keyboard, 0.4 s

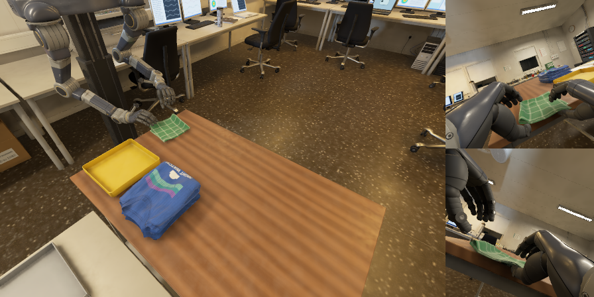R -358 693 951, 86 43 -28, 34 -88 -32, 22, tips 15 29 124, 21 65 125, 4 67 125, -13 65 122, -28 67 110. L -318 649 1060, 17 68 -71, -54 67 51, 51, tips 15 -14 124, 21 -79 126, 4 -80 125, -13 -80 122, -28 -82 109. Base. Camera 1514, 1 68 73, 100 -1 0

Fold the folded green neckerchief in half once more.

R> a1 f3 w1 x8 thumb 0 4 1 index 0 -2 0 middle 0 -4 0 ring 0 -5 0 little 1 -4 0
